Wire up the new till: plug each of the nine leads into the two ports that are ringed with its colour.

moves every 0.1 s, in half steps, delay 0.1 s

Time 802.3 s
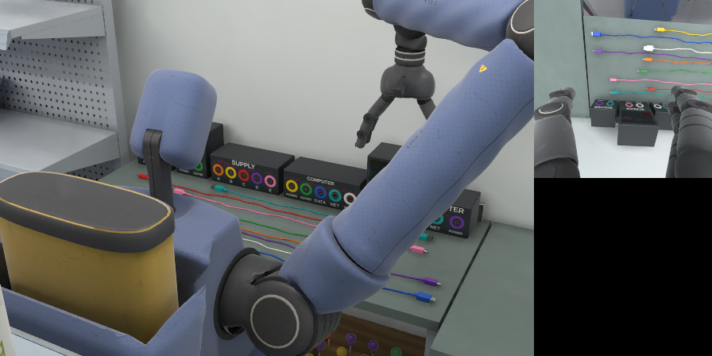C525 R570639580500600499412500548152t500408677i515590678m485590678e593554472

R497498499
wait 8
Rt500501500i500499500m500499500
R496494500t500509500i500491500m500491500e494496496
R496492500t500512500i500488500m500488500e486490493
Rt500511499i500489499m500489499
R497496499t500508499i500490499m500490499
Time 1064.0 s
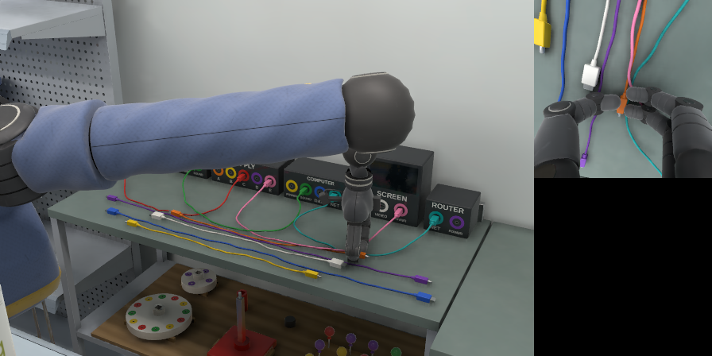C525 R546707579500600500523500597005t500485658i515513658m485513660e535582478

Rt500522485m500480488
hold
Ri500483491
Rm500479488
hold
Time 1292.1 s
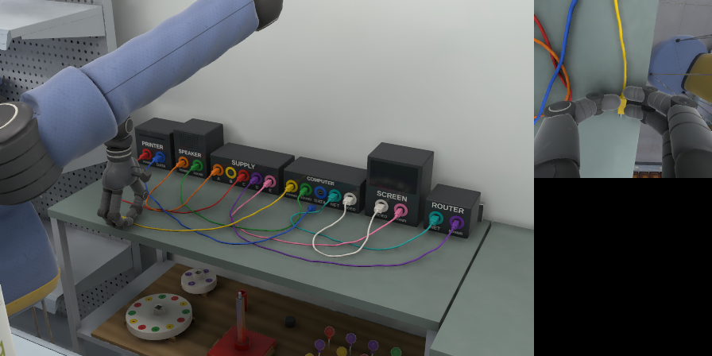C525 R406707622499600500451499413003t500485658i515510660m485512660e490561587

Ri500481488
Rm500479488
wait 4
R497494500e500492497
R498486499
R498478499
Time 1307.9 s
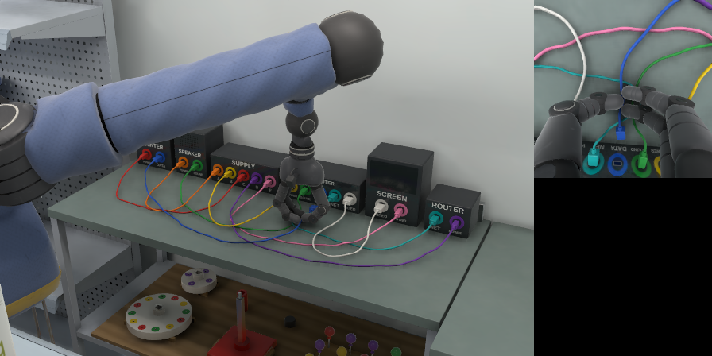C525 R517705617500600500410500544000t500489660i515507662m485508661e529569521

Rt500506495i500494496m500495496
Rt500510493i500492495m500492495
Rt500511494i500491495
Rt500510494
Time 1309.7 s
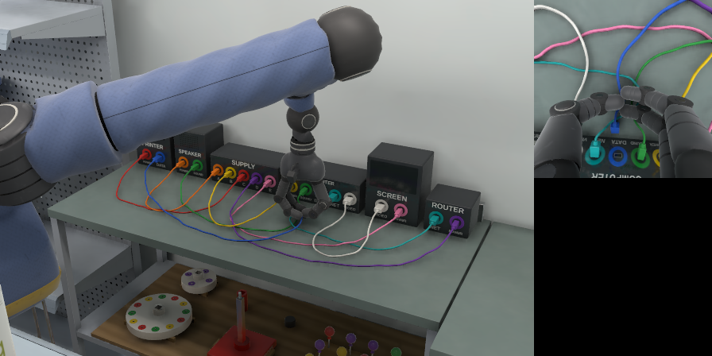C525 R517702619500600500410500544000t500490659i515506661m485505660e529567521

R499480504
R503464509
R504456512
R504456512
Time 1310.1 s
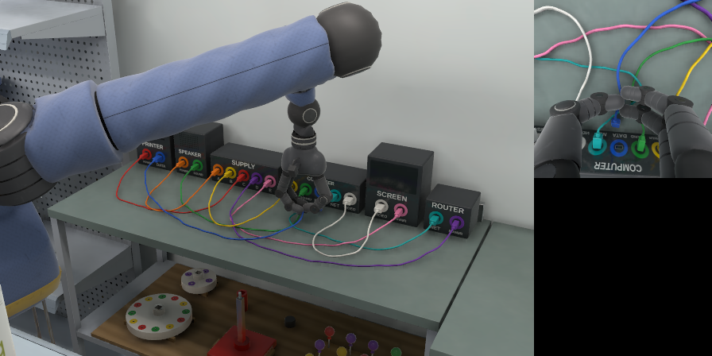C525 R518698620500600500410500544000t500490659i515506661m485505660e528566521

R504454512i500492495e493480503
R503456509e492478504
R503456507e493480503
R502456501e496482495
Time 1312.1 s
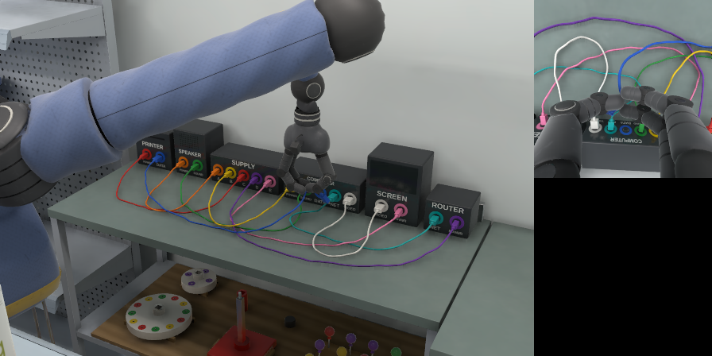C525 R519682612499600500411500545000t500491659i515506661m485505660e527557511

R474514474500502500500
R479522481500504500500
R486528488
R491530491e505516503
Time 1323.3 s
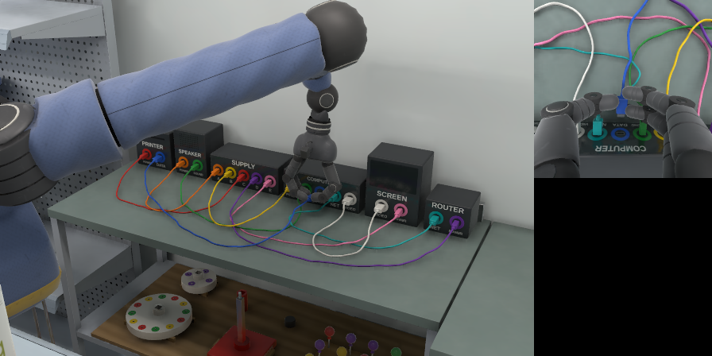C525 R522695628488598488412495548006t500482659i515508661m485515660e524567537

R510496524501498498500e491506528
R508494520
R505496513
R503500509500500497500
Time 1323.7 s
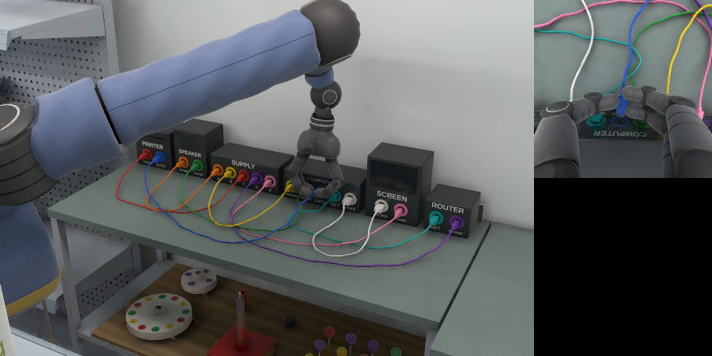C525 R524695633488599488411495546006t500482659i515508661m485515660e522567542

R501506508
R501506508
R501506506
R499504504
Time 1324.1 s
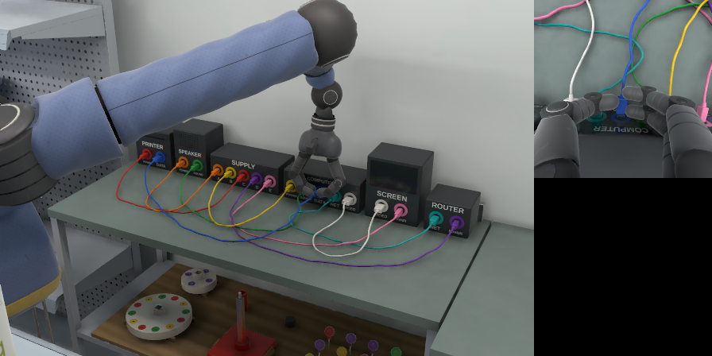C525 R526696635489599487411496546006t500482659i515508661m485515660e521568545

R500502503
R502500501
R502498501
R498498503
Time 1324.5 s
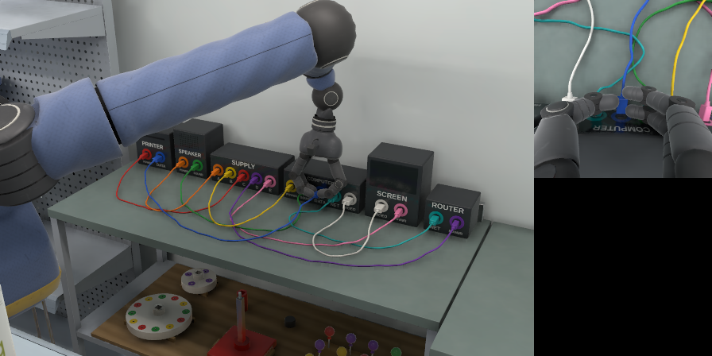C525 R526697636489599487411496546006t500483659i515508661m485515660e521569545

R495498507
hold
R501496506
R503496507
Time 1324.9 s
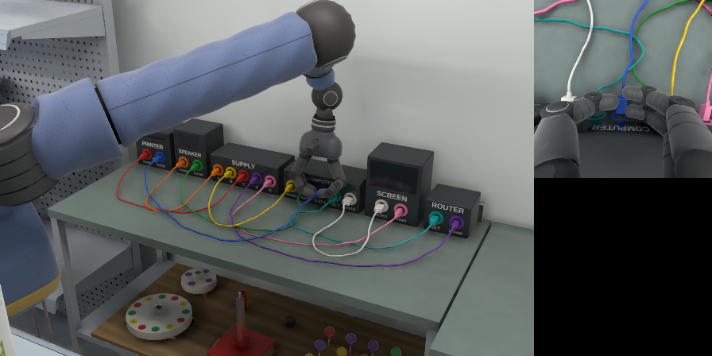C525 R526697636489599487412496546006t500482659i515508661m485514660e521569546

R504498508
hold
hold
R505498511503500500500
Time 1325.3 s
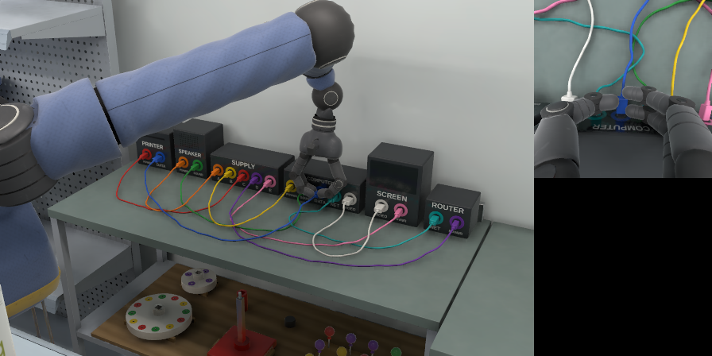C525 R526697636489599487411496546006t500483659i515508661m485515660e520569546

R505498513507500497500
R507498517508502496500
R509498518508502496500
R508500520508500499500
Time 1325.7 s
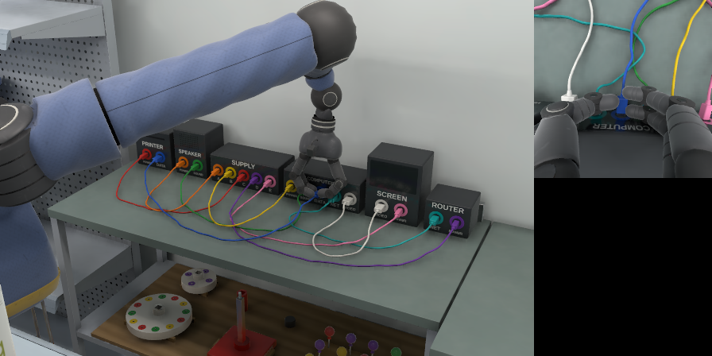C525 R527698637491599490411496546006t500483659i515508661m485515660e521569544

R510500521508500499500
R510500521
R511500522
R510500521503500500500
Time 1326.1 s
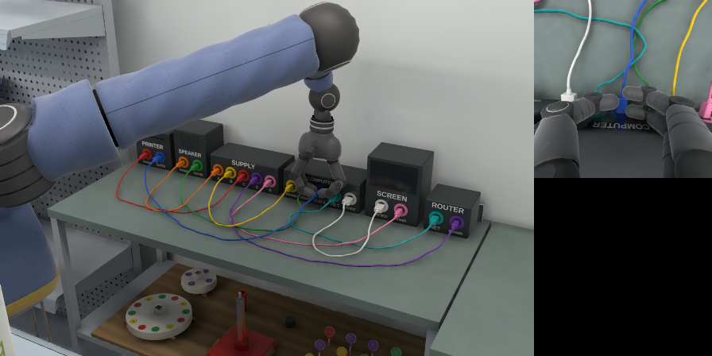C525 R527698637493600494411497546006t500483659i515508661m485514661e523570542

Rt500524484i500478486
hold
hold
R505498511499504504500t500521486i500481487m500481489
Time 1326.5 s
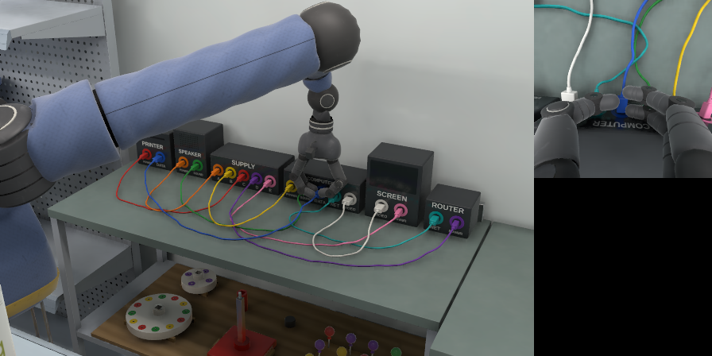C525 R527698637495600496410497544006t500483659i515509662m485515661e523570541

R500498503t500508493i500497493m500495494
R499498502t500491499i500515498m500510499
R497496500t500485501i500516498m500516500
R494492501t500482503i500521500m500517500
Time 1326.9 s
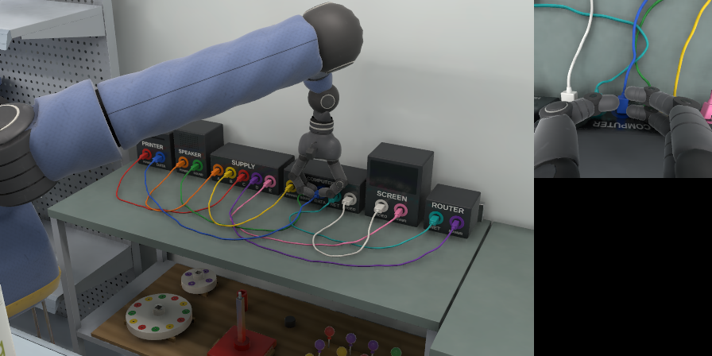C525 R527698637494600496410497544012t500481655i515515659m485517659e523569540

R497488500t500483504i500512500m500516500
R500482500t500487504i500506501m500511500
R498476496t500491503m500507500e497488500
R489470485500502500500t500497501
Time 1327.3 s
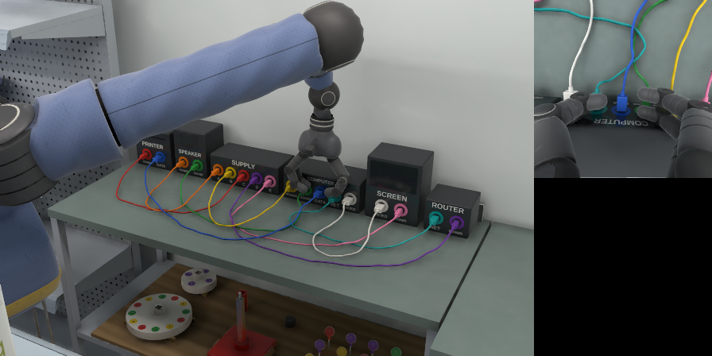C525 R527696637493600496411496545047t500463660i515530660m485535660e523569539

R478470468501502498500t500505499m500501501
R471482451503502495500t500507499m500496501
R468494441505504493500t500505499m500494500
R468500441505504493500
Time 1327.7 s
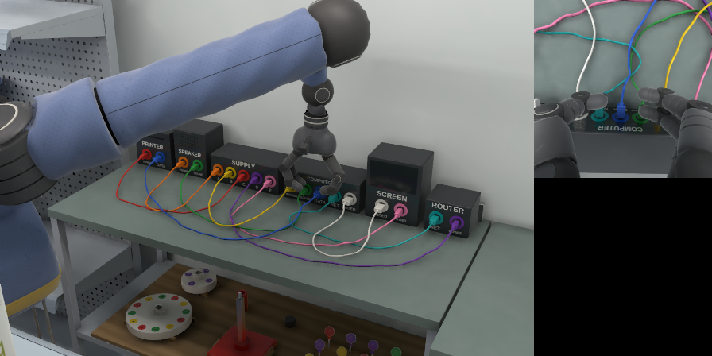C525 R523692629496600498411498546044t500466659i515531660m485535660e525564531

R471502451505502493500m500497500
R481500472e507500473
hold
hold
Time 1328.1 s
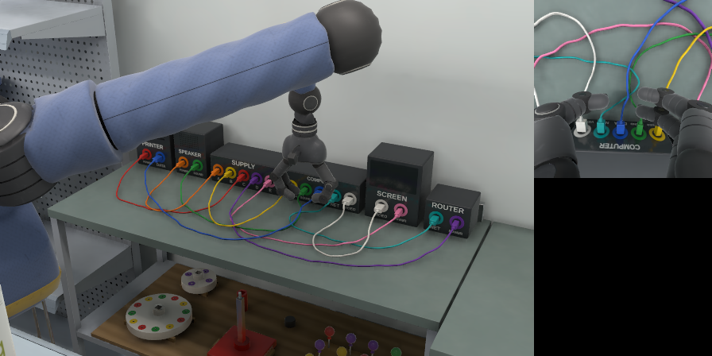C525 R518692621500600501412500547041t500467659i515531660m485531660e528564520

R498498499
hold
hold
R497496498
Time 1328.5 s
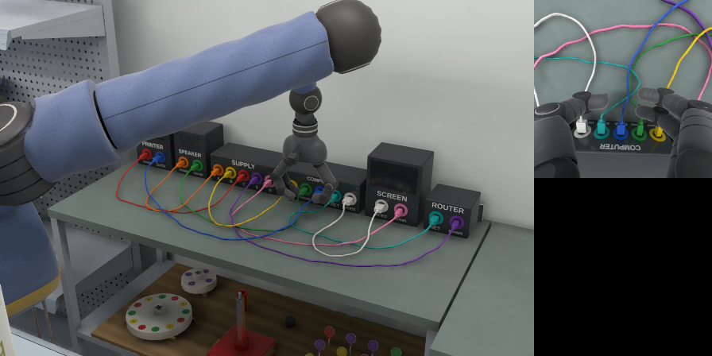C525 R519692621500600500412500548041t500467659i515531660m485531660e528564520

hold
hold
hold
R493472493t500496501i500505501m500505501
R487446484501500498500
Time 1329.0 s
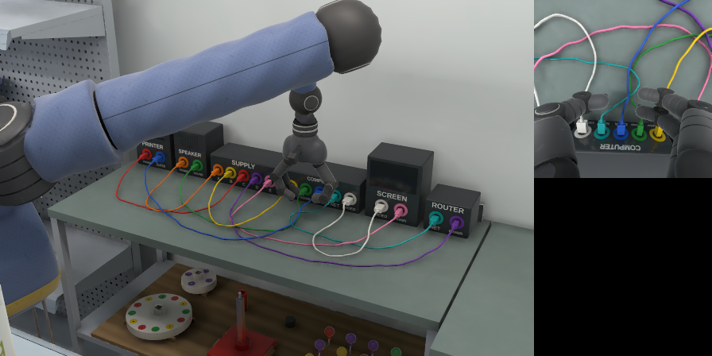C525 R519692621500600500412500547041t500467659i515531660m485531660e528564520

R474428477508500496500
R461428475516500491500e501470435
R449430472521500488500
R439434472527500485500
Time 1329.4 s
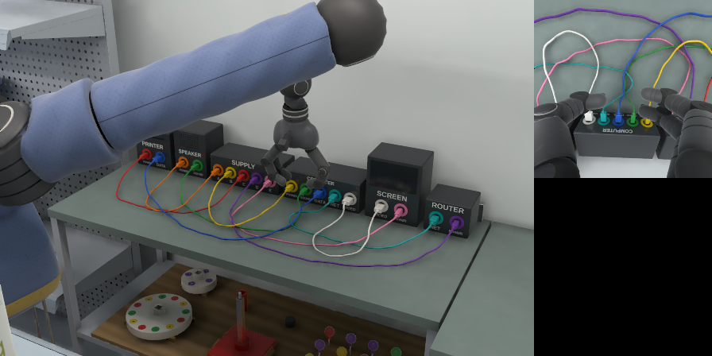C525 R513678616504600508412500548049t500464660i515535661m485535661e528558510

R436438470530500485500
R437438471530500485500
R436438473528500485500e498488430
R435438471528500485500e495484433
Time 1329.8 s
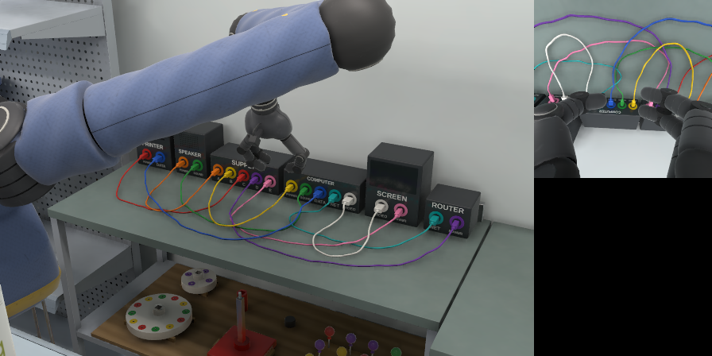C525 R501664611516594529412500548049t500464660i515535661m485536661e528555493

R435436471530500485500
R437438471530500485500
R439442472528500485500
R452454478522500489500
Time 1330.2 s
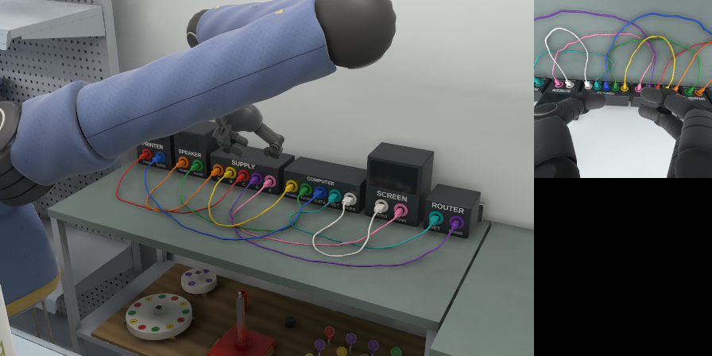C525 R488651605527583549412500548049t500464660i515535661m485536661e527551481

R472476491512500494500
hold
hold
hold
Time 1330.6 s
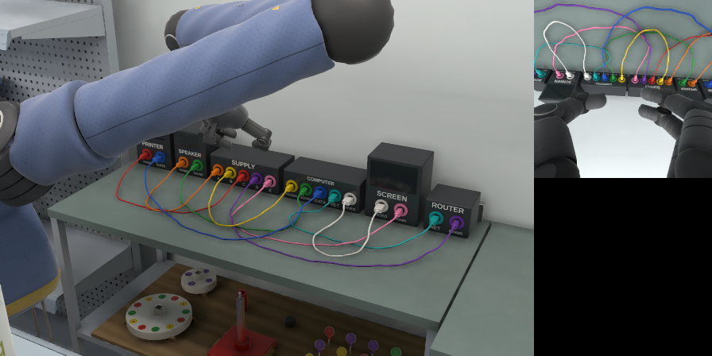C525 R484647603530578555412500548049t500464660i515535661m485536661e526549480

hold
hold
R494496501e500500490
Re499498492
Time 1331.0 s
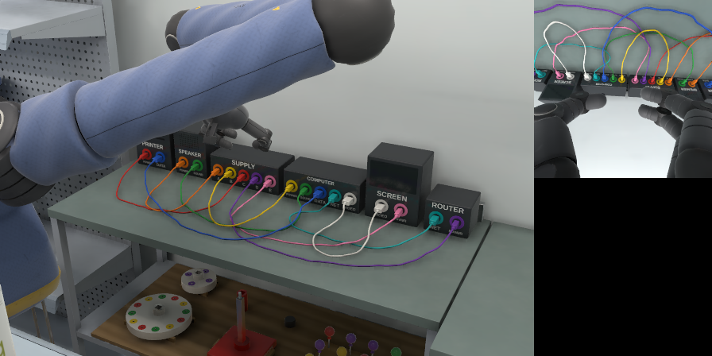C525 R484647603530578555412500548049t500464660i515535661m485536661e526549479

hold
hold
hold
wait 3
R494498501
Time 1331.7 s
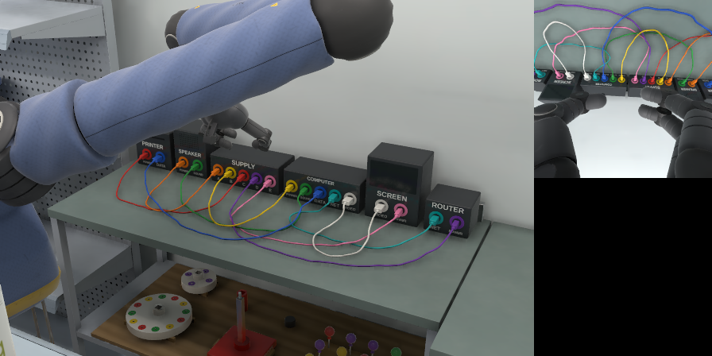C525 R483647603530578555412500548049t500464660i515535661m485536661e525547480

hold
hold
hold
hold
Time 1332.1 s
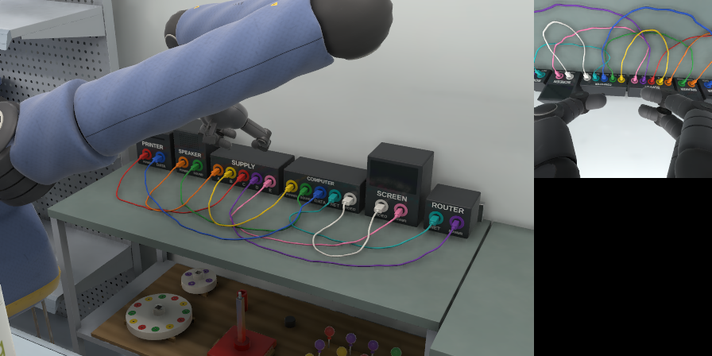C525 R483647604530578555412500548049t500464660i515535661m485536661e525547480

hold
hold
hold
hold
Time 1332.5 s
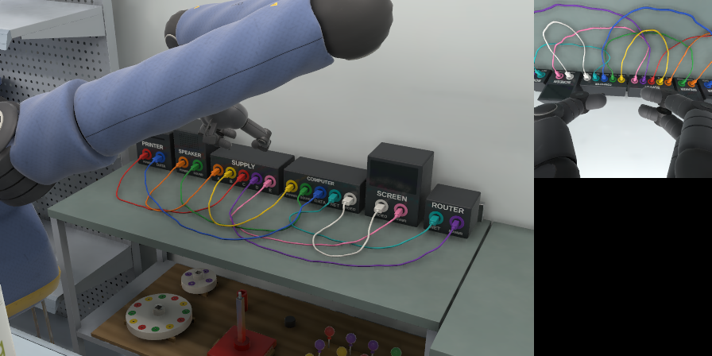C525 R483647604530578555412500548049t500464660i515535661m485536661e525547480

done
